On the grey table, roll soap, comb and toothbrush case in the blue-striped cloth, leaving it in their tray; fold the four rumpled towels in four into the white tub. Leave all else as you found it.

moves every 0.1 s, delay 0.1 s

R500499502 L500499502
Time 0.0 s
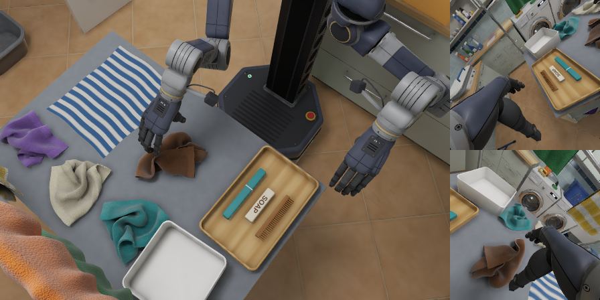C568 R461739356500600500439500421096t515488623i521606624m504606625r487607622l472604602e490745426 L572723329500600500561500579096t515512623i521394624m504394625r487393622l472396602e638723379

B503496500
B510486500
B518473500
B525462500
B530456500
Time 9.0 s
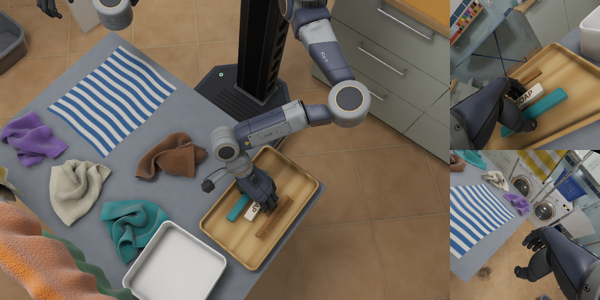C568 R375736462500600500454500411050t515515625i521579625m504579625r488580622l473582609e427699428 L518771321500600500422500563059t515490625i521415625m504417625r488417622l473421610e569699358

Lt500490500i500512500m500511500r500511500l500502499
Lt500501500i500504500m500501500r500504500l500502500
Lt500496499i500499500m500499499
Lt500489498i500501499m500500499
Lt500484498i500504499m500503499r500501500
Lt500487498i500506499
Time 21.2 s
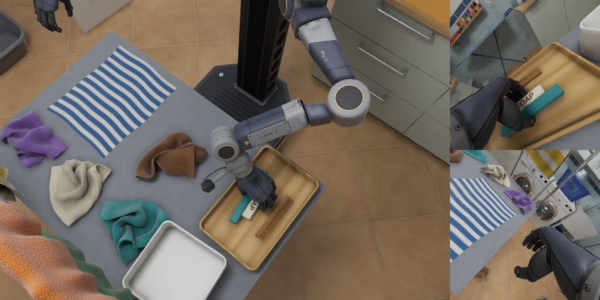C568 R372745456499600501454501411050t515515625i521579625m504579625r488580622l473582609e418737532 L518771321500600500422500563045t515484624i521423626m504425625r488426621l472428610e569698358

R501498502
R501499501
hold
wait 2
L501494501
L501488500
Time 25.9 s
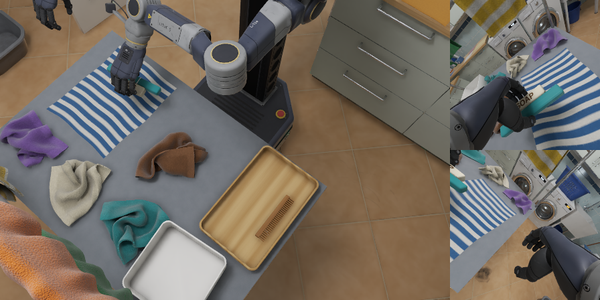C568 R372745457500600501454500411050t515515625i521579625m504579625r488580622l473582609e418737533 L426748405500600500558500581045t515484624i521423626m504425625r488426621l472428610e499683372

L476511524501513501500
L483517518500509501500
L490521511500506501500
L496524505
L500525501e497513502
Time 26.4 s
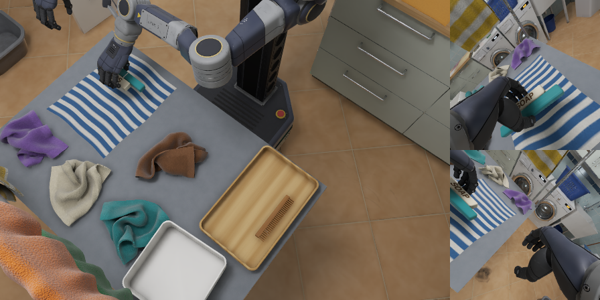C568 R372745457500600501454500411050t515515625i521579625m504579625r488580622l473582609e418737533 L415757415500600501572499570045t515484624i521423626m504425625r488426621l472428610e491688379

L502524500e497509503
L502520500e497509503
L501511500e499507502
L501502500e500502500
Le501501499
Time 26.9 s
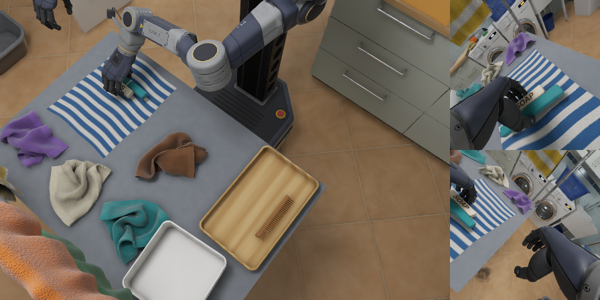C568 R371744457500600500454500411050t515515625i521579625m504579625r488580622l473582609e418737533 L415767415500600501572500570045t515484624i521423626m504425625r488426621l472428610e490694380

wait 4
L502499500
hold
L502499499
hold
hold
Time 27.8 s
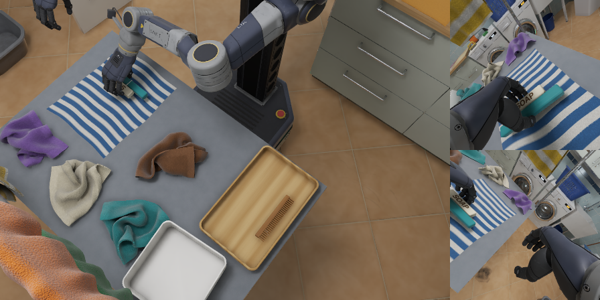C568 R372745457500600500454500411050t515515625i521579625m504579625r488580622l473582609e418737533 L416767414500600501572500570045t515484624i521423626m504425625r488426621l472428610e490694380

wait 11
Li500507499
hold
hold
hold
hold
hold
hold
hold
hold
hold
L501502501
L501506501
L501508501499499500500
L501507501
L502506501m500506499
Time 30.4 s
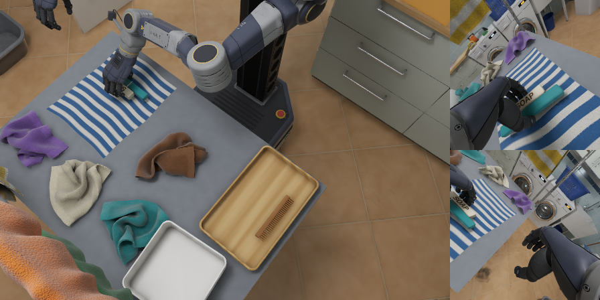C568 R372745457500600500454500411050t515515625i521579625m504579625r488580622l473582609e418737533 L416769414500600500571500570045t515484624i521423626m504425625r488426621l472428610e490696381

L502506501500499500500
Lm500506498
hold
L501499500
hold
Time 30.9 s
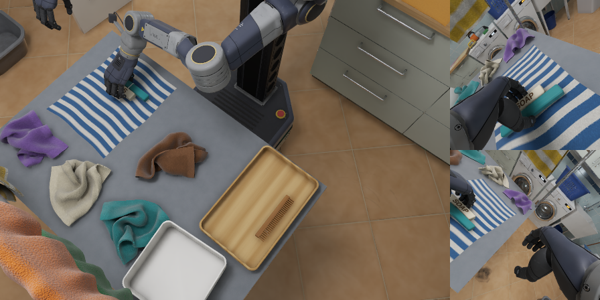C568 R372745457500600500454500411050t515515625i521579625m504579625r488580622l473582609e418737533 L416772415500600500570500571045t515484624i521423626m504425625r488426621l472428610e489697381

hold
Lt500493499i500503499m500503499r500501500
Lt500501500i500499500m500499500r500499500
Lt500502500i500498500m500498500r500498500l500498500
Lt500503500i500497500m500497500r500497500l500496500
Lt500503500i500496500m500496500r500496500l500495500
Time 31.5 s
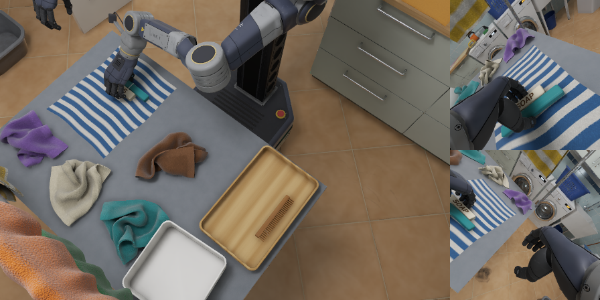C568 R372745457500600500454500411050t515515625i521579625m504579625r488580622l473582609e418737533 L416772415500600500570500571049t515487624i521421625m504423625r487424621l472427610e489697381

Lt500507500i500492500m500491500r500490500l500487500
Lt500508500i500492500m500491500r500489500l500485499
Lt500505500m500493500
hold
hold
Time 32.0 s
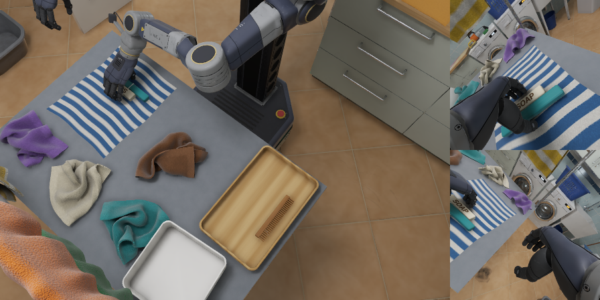C568 R372745457500600500454500411050t515515625i521579625m504579625r488580622l473582609e418737533 L416772415500600500570500571068t515495624i521412625m504412625r487412621l472409609e489697381

hold
L501498500
L501489500
L501478500e500486499
L502467500e501480497
L503461499e503478497
L509461494500497500500
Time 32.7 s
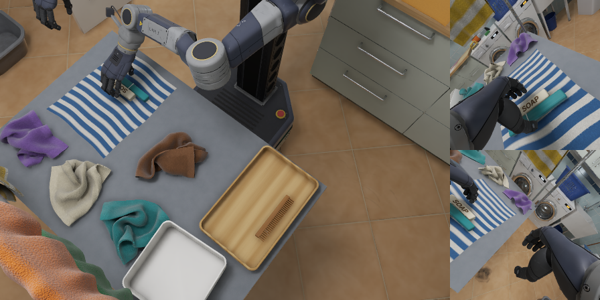C568 R372744457500600500454500411050t515515625i521579625m504579625r488580622l473582609e418737533 L416763415500600500570500571068t515495624i521412625m504412625r487412621l472409609e490692381

L517464487500493500500
L525475478500489500500
L531487472500487500500e519488483
L534493470500486499500
L534494470500485499500
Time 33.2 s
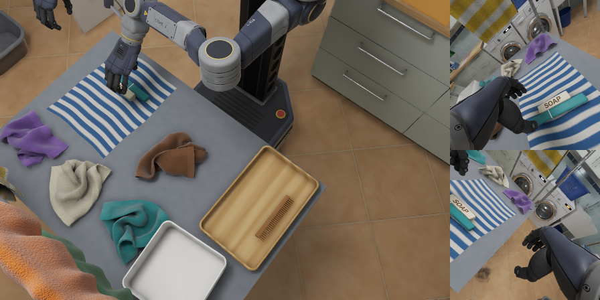C568 R372744457500600500454500411050t515515625i521579625m504579625r488580622l473582609e418737533 L425748406499600500559500581068t515495624i521412625m504412625r487412621l472409609e498683374

L534495470500485500500
L534495470500486500500e526493484
L534495470500486499500
L534495470500485499500
L534495470500485500500e527496488
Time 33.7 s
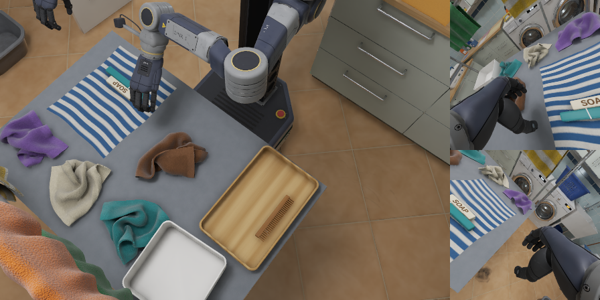C568 R372745457500600500454500411050t515515625i521579625m504579625r488580622l473582609e418737533 L444745389500600500535500594068t515495624i521412625m504412625r487412621l472409609e512680364

L534495470500485500500e530495488
L534495470500485499500e529496490
L534495470499486499500e530497491
L534497470499486500500e532497492
L534498470500486500500e532498494
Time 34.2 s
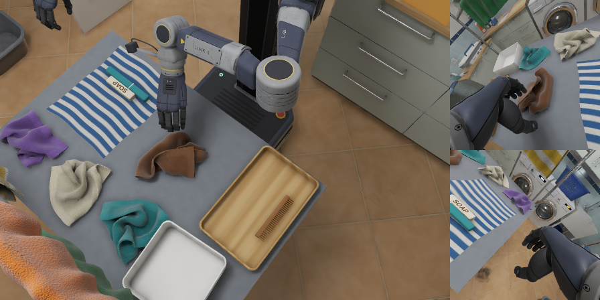C568 R372744457500600500454500411050t515515625i521579625m504579625r488580622l473582609e418737533 L462743373500600500507500600068t515495624i521412625m504412625r487412621l472409609e528678358

L534500470500486500500e533499495
L534502470500487500500e532500497
L535504470500487500500e531501499
L534505470500487500500e531501500
L534505471500487500500e530503501
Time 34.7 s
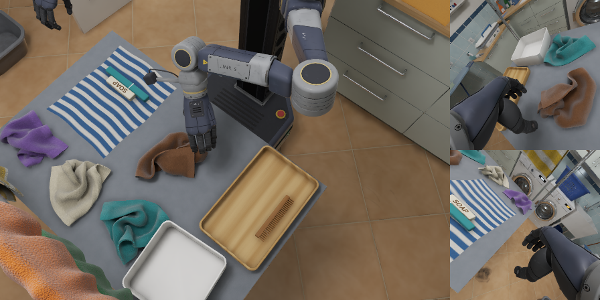C568 R372745457500600500454500411050t515515625i521579625m504579625r488580622l473582609e418737533 L480743356500600500481500598068t515495624i521412625m504412625r487412621l472409609e547678356

L534505471500487499500e528502502
L534505470500487499500e528502503
L534504470499487500500e526502504
L534505470499487500500e524501505
L534505471500487500500e521500506
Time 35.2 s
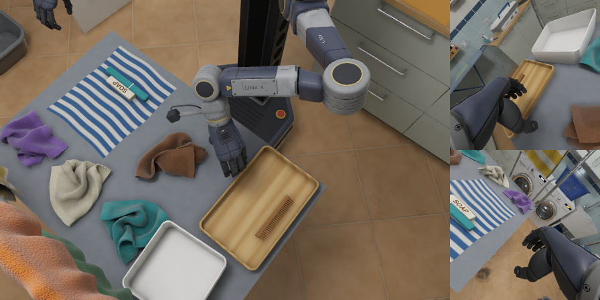C568 R372744457500600500454500411050t515515625i521579625m504579625r488580622l473582609e418737533 L498746340500600500458500591068t515495624i521412625m504412625r487412621l472409609e563679357

L534504471500487500500
L533504471500487500500
L533505470500487500500e514505504
L534505470499487500500e512503504
L534506471499488500500e511503504
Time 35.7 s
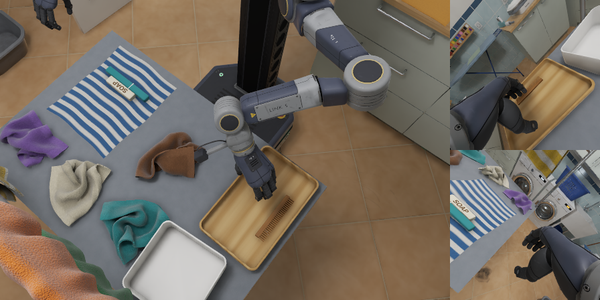C568 R372744457500600500454500411050t515515625i521579625m504579625r488580622l473582609e418737533 L516749323500600501437499578068t515495624i521412625m504412625r487412621l472409609e574680360

L532508472499488500500e507507502
L526516478500490500500e504512500
L518524485500493500500e499513498
L510525492
L503521498
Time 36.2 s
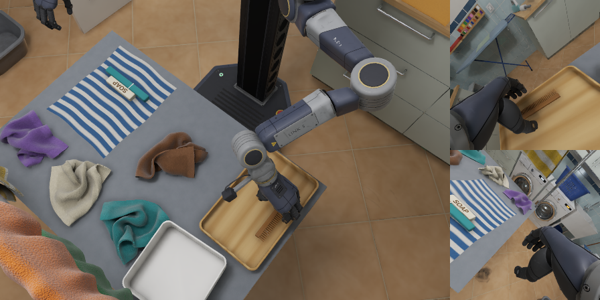C568 R372744457500600500454500411050t515515625i521579625m504579625r488580622l473582609e418737533 L532757310500600501423499564068t515495624i521412625m504412625r487412621l472409609e578685362

L500512501
hold
hold
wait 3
L500500501
hold
